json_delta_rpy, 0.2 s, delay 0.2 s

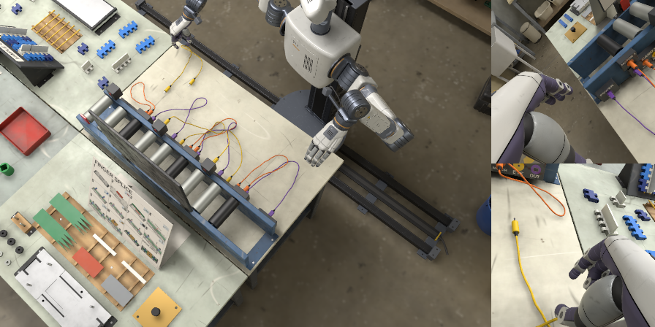R 436 -470 105, 11 21 -97, 91 -40 2, 22, tips 15 20 125, 15 72 125, 6 43 74, -10 40 66, -22 39 60. L 450 399 417, 0 0 -100, -100 0 0, 96, tips 15 12 123, 21 -106 124, 4 -106 125, -13 -107 122, -28 -104 102. Base. Camera 1033 758 1880, -22 -31 -93, -76 65 -3

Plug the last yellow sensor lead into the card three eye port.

{"right": {"position": {"x": 19.1, "y": 9.9, "z": -5.6}, "rotation": {"roll": 2.8, "pitch": -2.5, "yaw": -7.4}, "grip": 0.15, "thumb": {"thumb_x": 0.9, "thumb_y": 2.5, "thumb_z": -0.5}, "index": {"index_x": 0.0, "index_y": -1.6, "index_z": -0.5}}}
